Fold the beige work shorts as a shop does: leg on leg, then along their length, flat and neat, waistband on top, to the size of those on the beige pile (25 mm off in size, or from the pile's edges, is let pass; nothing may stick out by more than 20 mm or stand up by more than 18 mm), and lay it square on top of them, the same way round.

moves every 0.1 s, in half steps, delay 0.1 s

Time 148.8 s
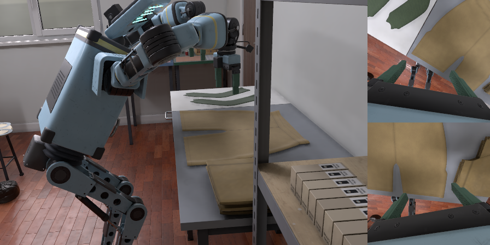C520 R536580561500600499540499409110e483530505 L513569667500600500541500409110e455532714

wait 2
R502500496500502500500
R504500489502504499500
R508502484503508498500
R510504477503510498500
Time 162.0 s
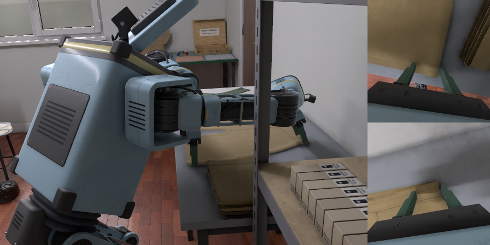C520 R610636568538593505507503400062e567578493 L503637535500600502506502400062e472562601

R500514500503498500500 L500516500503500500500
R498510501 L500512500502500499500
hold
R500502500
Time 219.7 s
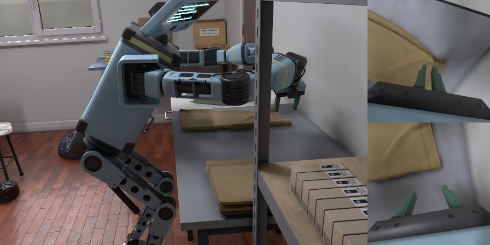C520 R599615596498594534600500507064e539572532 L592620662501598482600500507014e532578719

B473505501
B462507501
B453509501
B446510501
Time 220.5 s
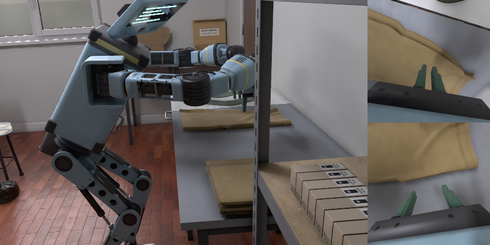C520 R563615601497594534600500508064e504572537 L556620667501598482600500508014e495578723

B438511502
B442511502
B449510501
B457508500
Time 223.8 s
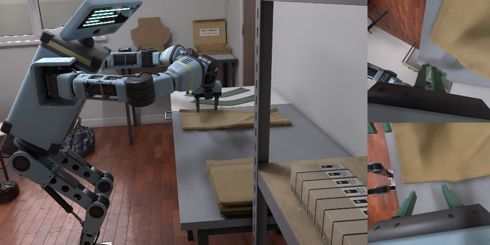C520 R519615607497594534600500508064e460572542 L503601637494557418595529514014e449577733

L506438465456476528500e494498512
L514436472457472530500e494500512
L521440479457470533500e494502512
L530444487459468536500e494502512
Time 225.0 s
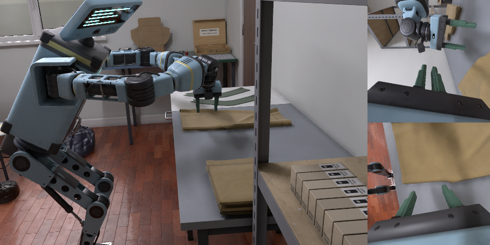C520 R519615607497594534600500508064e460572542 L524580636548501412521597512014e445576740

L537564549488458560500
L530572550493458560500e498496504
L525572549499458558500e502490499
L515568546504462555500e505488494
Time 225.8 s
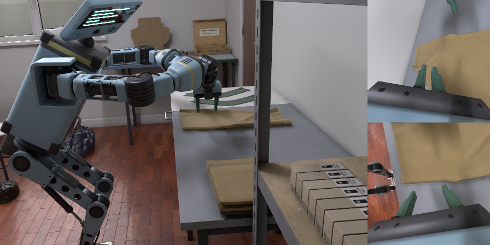C520 R519615607497594534600500508064e460572542 L533608657571554455437578495014e445573741

L466540531517480542500e509486486
L458532527517482542500e508486487
L453528523516486541500
L450522520516488538500
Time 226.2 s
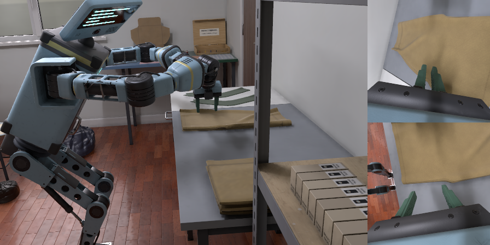C520 R519615607497594534600500508064e460572542 L525616663555579472417555492014e447570738

L447518520516490538500
L446510518515494536500
L448506517514496532500
L449502516513496530500
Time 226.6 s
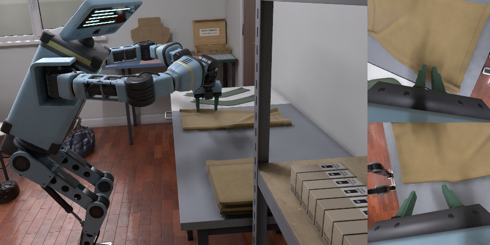C520 R519615607497594534600500508064e460572542 L514619667533593485406532491014e448566736

L451500515513498528500
L456496511511500524500
L460496510510500523500
L464494509507500520500
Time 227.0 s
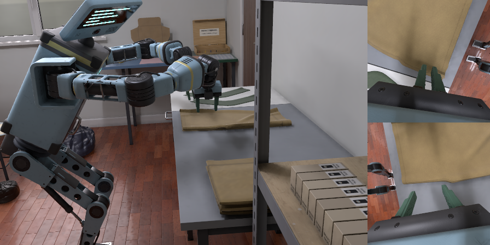C520 R519615607497594534600500508064e460572542 L505619670516598493402516492014e448564734

L470494507508500517500
L475494507507502512500
L481496505506502511500
L486496505503500508500
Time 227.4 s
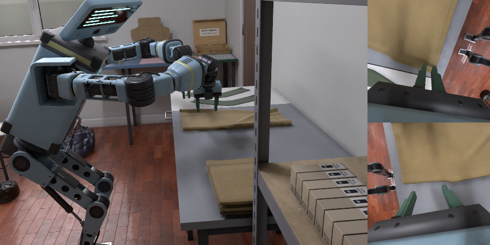C520 R519615607497594534600500508064e460572542 L497617672503600499400503493014e449563733

L494498502501500504500
hold
hold
R490504507497500500500 L499504498500500500504
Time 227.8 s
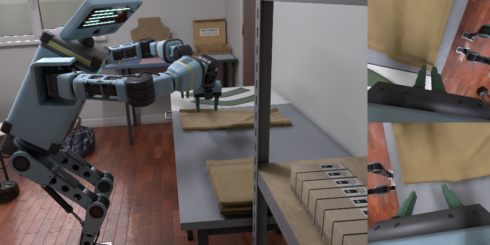C520 R519615607497594534600500508064e460572542 L496617672500600500400500493014e449563733

R481508515494500499500 L499506498500500500509
R473510521493500498500 L497508500500500497500
R470512523493500498503 L497510500500500497506
R467516525492502499500 L496512498
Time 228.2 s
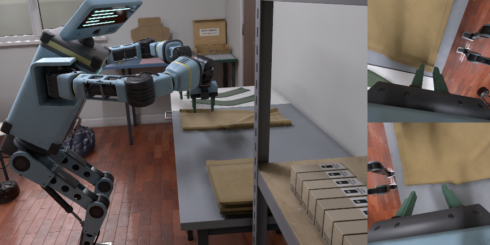C520 R515616610498595530600499508065e460572542 L496618672501600500400501493029e449563733

R465518527490502497495 L498514497500500500507
R463518528490500497500 L498516497500500497500
R463518528489500498500 L498518497500500497507
R465522527488500497500 L498518497500500497500
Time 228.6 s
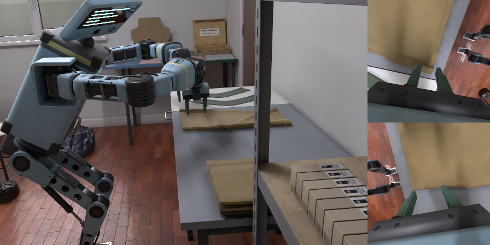C520 R508620616500597523600498507062e460572543 L495622671502600500400502493042e449565733

R468522524488500497500 L499520498500500497508
R471524522488502497500e506494518 L499520498
R475524519488502497497 L497522500500500497508
R479524516488500497507 L496522498
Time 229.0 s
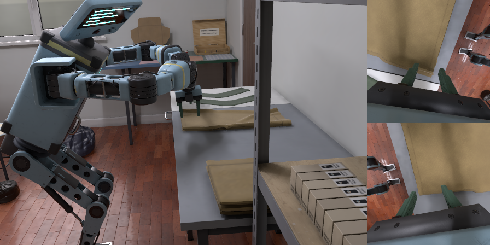C520 R501625621503599513600496507060e462572547 L495626671504600501400504493057e449567734

R486524511488500497500 L497522500
R490524507490500497500 L500522500500500497500
R494524505493500498500 L500522500
R495526504494500499500 L500522500
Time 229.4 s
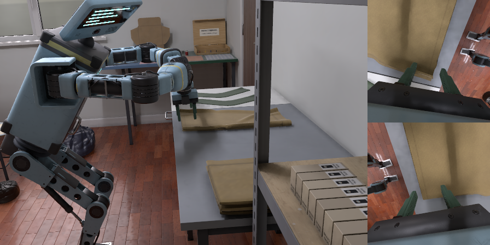C520 R498630624505600505600494507059e463573551 L494631671506600501400506493059e449569734

R497524502496500498500 L500522500499500498504
R498522501 L499522498
R498522501498500497500 L499520498500500497497
R498520501 L500520500
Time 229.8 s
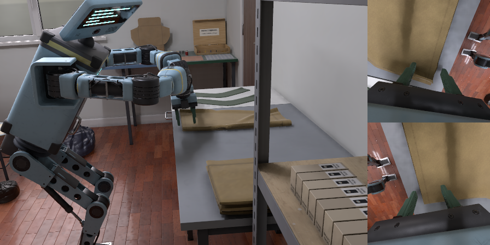C520 R498635624506600503600493507059e463575552 L494635671507600500400507493063e448572734

R498518501497500500500 L500518500
R500514500497500500500 L500514500
R500512500 L500512500
hold
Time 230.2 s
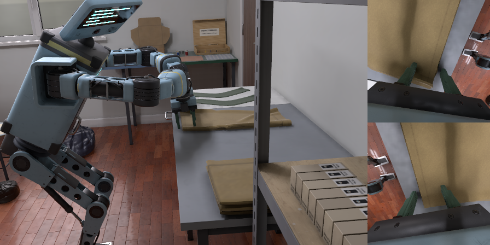C520 R497639624507600501599493507059e463577554 L494639671507600501400507493060e448574734

hold
R504504502499500498494 L506504501500500497494
R510504503500500497488 L510504500500500497488
R514504502 L514504502
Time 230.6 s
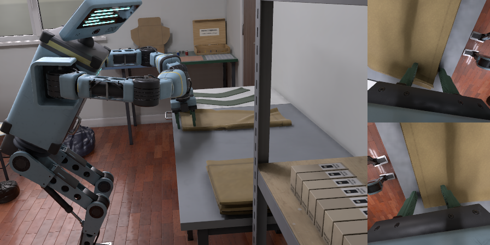C520 R498639624508600500599492507051e463577554 L495639671509600501401509493048e448574734

R516504501500500497492 L514504502500500497492
R516504501 L514504502
R513504500500500497494 L511504502500500497493
R513504500 L511504502
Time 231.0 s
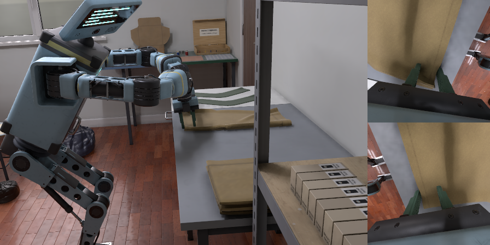C520 R500639625509600500599491507035e464577555 L497639671510600501401510493035e449574733

R510504500500502497492 L510504500500500497494
R510504500 L510504500
R507504500500500497494 L507504502499500498493
R507504500e500494500 L507504502499500498500
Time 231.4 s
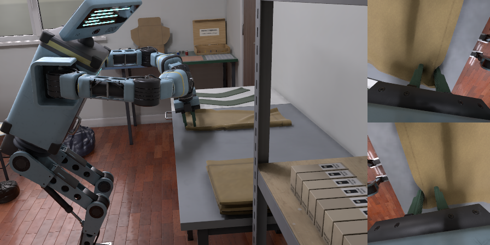C520 R502639625511599501599489507023e464577555 L499639671511599501401511493023e449574733

R506504498499500498493 L505504504500500497494
R506504498499500498500 L507504502
R504506499499500498493 L504504502502500499493
hold
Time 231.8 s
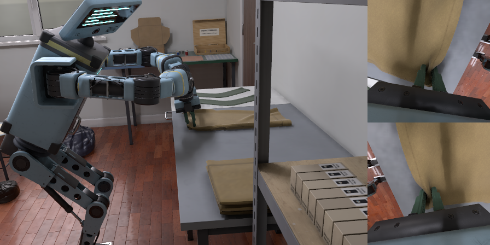C520 R503639625513599501599487507012e464576555 L500639671513599501401513494011e449574733

R502506496500500500500
R500506497500500500494 L502506503500498500495
R500506497499500498494 L502506503500498500495
R500508497
